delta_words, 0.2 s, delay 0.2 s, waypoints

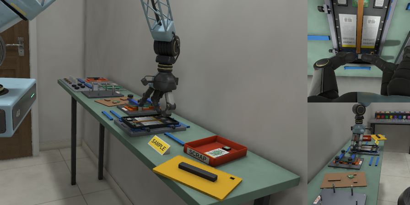R 54 310 1092, 0 100 0, -49 0 87, 14, tips 0 -21 157, 30 124 157, 0 17 159, -30 124 158. Camera 360, 2 23 97, 100 -8 0

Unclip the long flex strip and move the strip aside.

R right 1 down 18 open 1t500501500i500500500m500501500r500501499
